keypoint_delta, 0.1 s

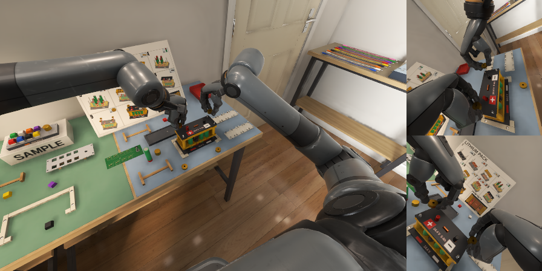R 27 378 488, -2 100 0, -68 -1 74, 13, tips 17 32 123, 25 63 124, 6 60 124, -13 42 57. L -84 377 414, -1 100 1, -32 1 -95, 14, tips 17 -29 123, 25 -61 125, 6 -59 125, -14 -43 56. Base. Camera 504, 0 73 69, 100 0 0

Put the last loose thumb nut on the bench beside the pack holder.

R519499479493500513507500488t500506499i500496499m500497500r500499500 L525500464504500514496500487t501493498i500506498m500503499r500500500 B500500500
